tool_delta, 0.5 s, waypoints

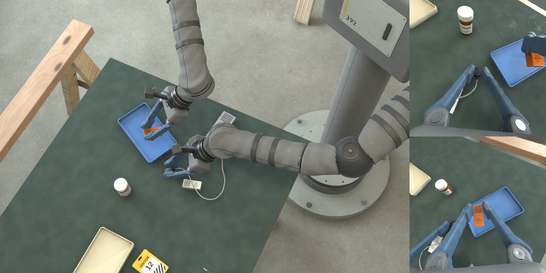R -269 1295 632, -64 74 -20, -28 2 96, 24. L -210 1366 535, -68 73 -3, -4 0 100, 16. Camera 2211, -7 90 42, 100 8 0

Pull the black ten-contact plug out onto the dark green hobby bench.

R500500500500500500476 L500500500500500500523
